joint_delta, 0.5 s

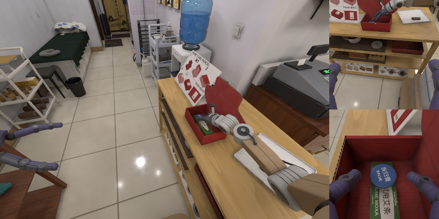R joints 15 26 -8 80 -14 -35 123, 575 -398 81, 82 -4 -58, -5 -100 0, 68, tips 0 -43 146, 0 42 147. L joints 40 63 -19 112 -70 29 148, 375 221 334, 16 -87 -47, -98 -19 1, 126, tips 0 75 146, 0 -74 147. Torso joints 568. Base. Camera 98 -22 653, 70 -20 -68, -27 -96 0

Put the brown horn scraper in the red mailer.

R349506548855470228596501t500500500i500501500 L501499499498499499499500 B500500500
